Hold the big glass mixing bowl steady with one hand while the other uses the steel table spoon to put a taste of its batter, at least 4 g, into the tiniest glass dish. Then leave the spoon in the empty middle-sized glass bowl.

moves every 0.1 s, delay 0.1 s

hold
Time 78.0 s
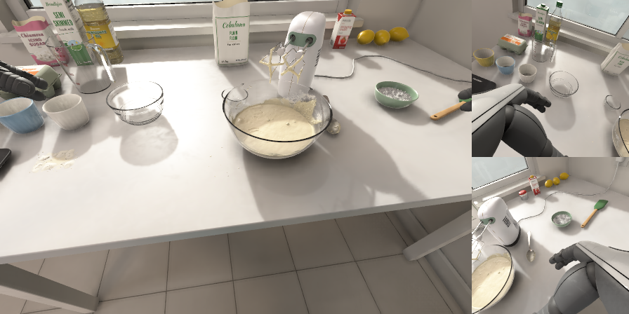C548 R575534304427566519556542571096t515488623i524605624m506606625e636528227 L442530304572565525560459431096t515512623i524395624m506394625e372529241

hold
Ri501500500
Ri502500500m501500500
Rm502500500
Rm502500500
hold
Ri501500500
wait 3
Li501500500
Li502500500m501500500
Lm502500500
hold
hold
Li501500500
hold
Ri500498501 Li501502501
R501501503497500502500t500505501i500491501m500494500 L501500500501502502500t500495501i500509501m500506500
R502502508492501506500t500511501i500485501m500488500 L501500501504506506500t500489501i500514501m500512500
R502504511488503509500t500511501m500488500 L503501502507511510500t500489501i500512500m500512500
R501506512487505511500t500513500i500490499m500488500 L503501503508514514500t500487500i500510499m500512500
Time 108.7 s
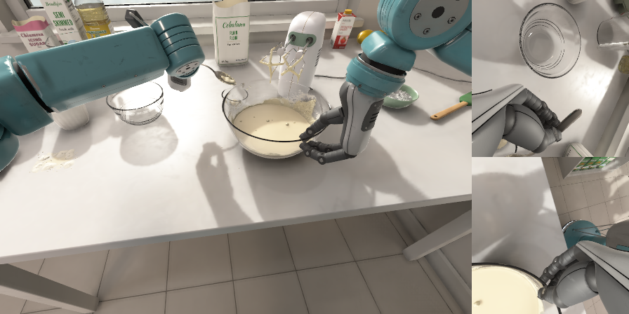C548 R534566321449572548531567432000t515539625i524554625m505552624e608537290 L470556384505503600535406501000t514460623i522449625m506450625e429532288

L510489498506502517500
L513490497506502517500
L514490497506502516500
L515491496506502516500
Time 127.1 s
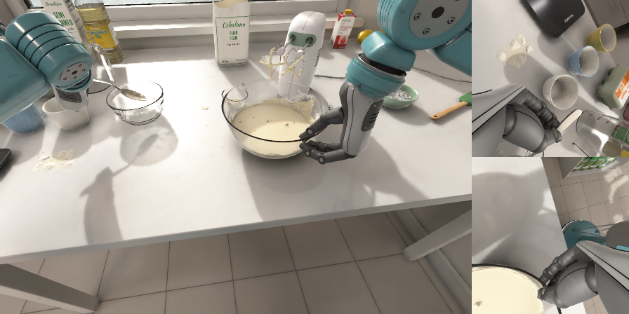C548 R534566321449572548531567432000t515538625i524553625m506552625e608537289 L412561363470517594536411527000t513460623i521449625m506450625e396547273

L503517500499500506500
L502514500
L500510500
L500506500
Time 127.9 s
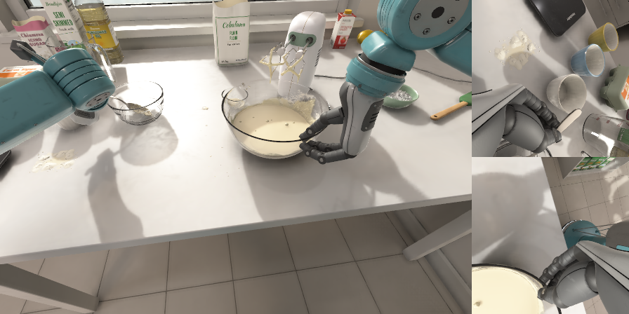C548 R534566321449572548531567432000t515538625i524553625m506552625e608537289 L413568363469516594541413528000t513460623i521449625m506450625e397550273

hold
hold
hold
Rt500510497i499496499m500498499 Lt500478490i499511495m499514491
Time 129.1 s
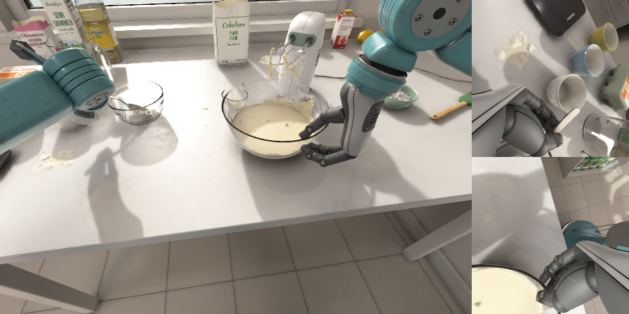C548 R534566321449572548531567433016t515530624i524561625m506561625e609537289 L413567363469516594541413528014t514469624i521440625m506440625e397550273

Rt500490500m500512501 Lt501510501i502488501
Rt500496500 Li502494501
hold
hold
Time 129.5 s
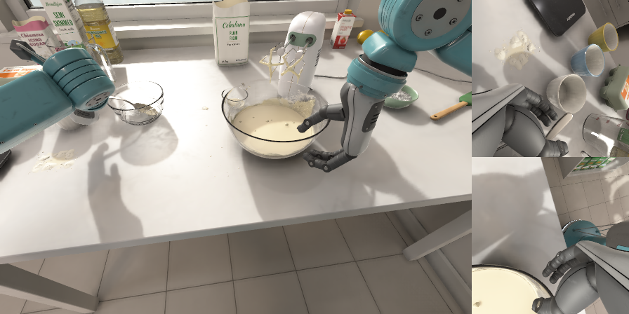C548 R534566321449572548531567433036t515521624i524572625m506572626e609537289 L413567363469516594541413528036t515479624i524428626m506428625e397550273

hold
L500501500
R500499500
L499501500
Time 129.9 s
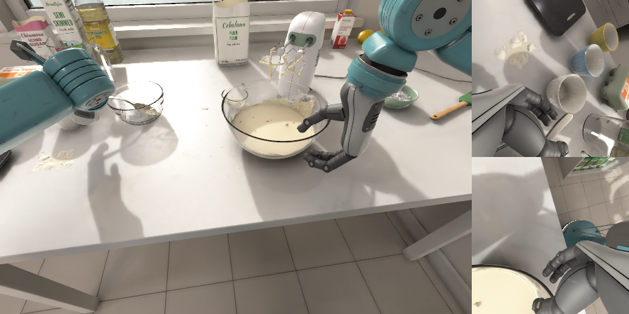C548 R534566321449572548531567433036t515521624i524572625m506573626e609537289 L413568363469516594541413528036t515479625i524428626m506428625e397550273

hold
R500499500 L499501499
R501496499
R503491497 L500501500
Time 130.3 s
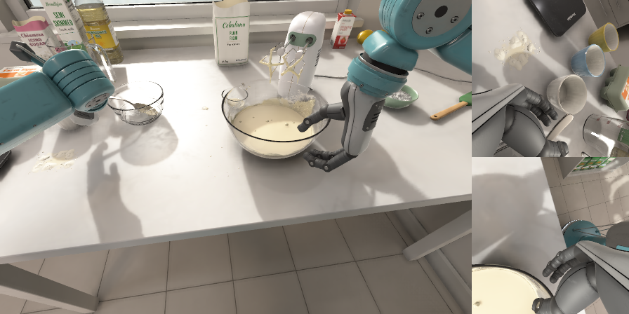C548 R534565321449572548531567433036t515521624i524572625m506573626e609537289 L413568363469516594541413528036t515479625i524428626m506428625e396550273

R506486495 L500501500
R508482493 L500501498
R510477491 L501500495
R513473489 L503498490
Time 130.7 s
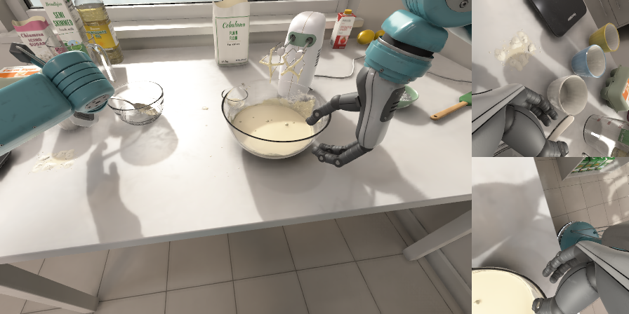C548 R537558318449572548531567433036t515521624i524572625m506573626e610534288 L413568362469516594541413528036t515479625i524428626m506428625e396550272

R516471488 L506495483
R517471487e512482487 L507490479
R517473488e511480486 L508482477
R515477489e508486489 L508475477
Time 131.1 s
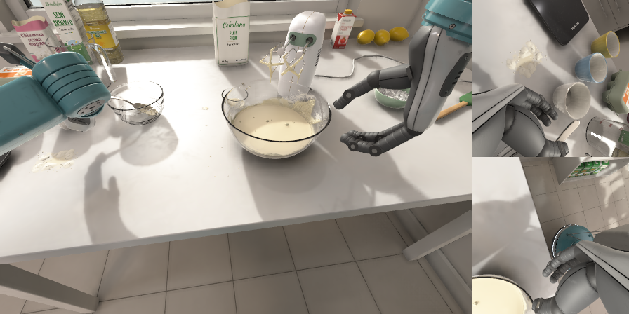C548 R544546312449572548531567433036t515521624i524572625m506573626e615527283 L416564353469516594541413528036t515479625i524428626m506428625e393549270

R511483492e504493494 L507471480
R507490496 L505473485
L503479490e499485501
L502487494e499487501
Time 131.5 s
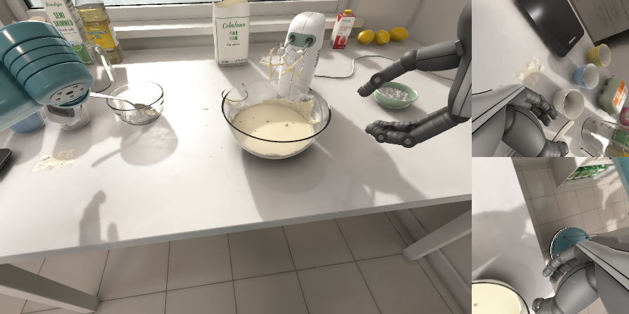C548 R548541310449572548531567433036t515521624i524572625m506573626e616525281 L418553347469516594541413528036t515479625i524428626m506428625e392544270

R499500500
L500499499
hold
hold
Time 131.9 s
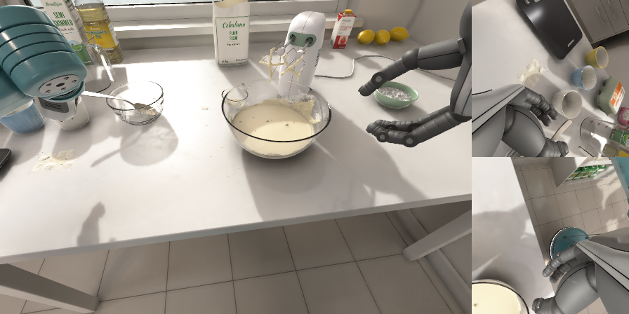C548 R548541310449572548531567433036t515521624i524572625m506573626e616525281 L418551346469516594541413528036t515479625i524428626m506428625e392542270

hold
hold
hold
hold
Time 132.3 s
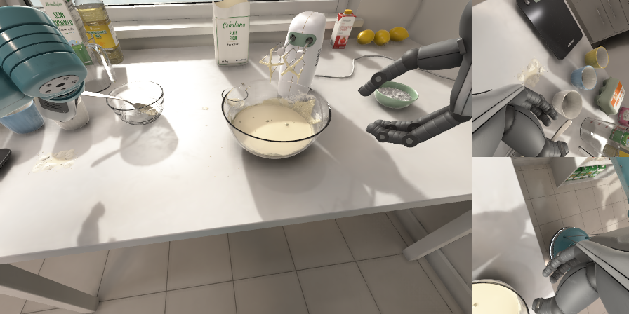C548 R548541310449572548531567433036t515521624i524572625m506573626e616525281 L418552346469516594541413528036t515479625i524428626m506428625e392542270

hold
hold
hold
hold
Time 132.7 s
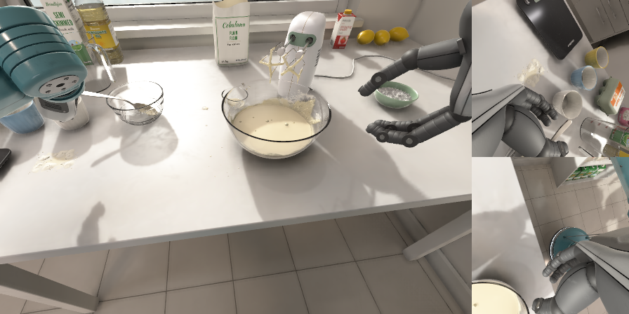C548 R548541310449572548531567433036t515521624i524572625m506573626e616525281 L418552346469516594541413528036t515479625i524428626m506428625e392542270

hold
hold
hold
hold
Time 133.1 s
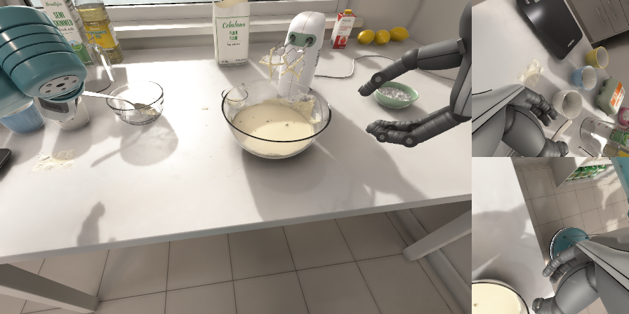C548 R548541310449572548531567433036t515521624i524572625m506573626e616525281 L418552346469516594541413528036t515479625i524428626m506428625e392542270

done
